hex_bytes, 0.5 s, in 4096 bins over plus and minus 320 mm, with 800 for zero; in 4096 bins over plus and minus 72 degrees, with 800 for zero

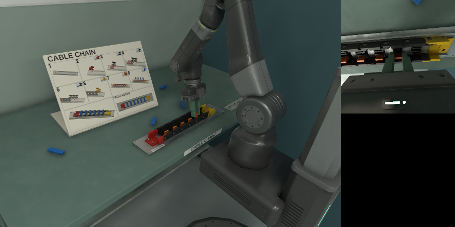R 149 556 940, 19 97 -18, 69 0 72, 17. Base. Camera 593, 4 52 86, 100 -8 0

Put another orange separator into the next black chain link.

7DE7FD8247FE950801FFF800800800
